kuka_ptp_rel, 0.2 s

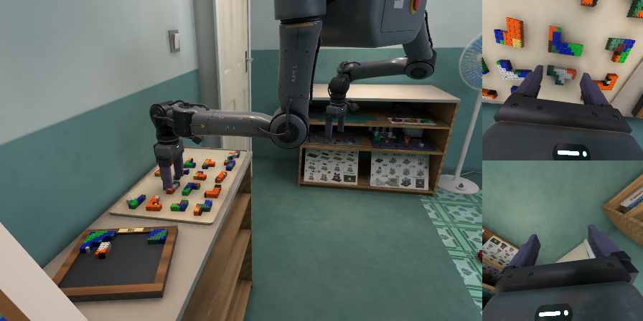R joints -18 43 0 107 -82 -50 96, 267 -379 29, 0 0 -100, 0 100 0, 94. L joints -2 -4 33 101 -18 -97 18, 368 414 47, 0 0 -100, -54 84 0, 73. Torso joints 502. Base. Camera -403 839 481, 67 -62 -40, -69 -72 -2

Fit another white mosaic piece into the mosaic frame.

L: PTP_REL {A1 -0.40, A2 0.40, A3 -0.55, A4 -1.44, A5 0.18, A6 1.63, A7 0.43}
